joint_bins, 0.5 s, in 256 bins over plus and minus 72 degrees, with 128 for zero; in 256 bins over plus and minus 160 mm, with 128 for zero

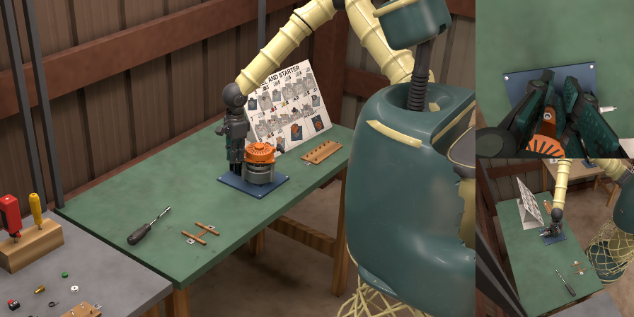R joints 127 20 34 108 -59 -46 -7, 707 -100 133, -1 0 -100, 90 -44 0, 14. Torso joints 707. Base. Camera -510 1472 1279, 53 -69 -50, -79 -61 0

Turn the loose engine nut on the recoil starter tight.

127 129 128 126 129 127 126 33 128 128 128 128
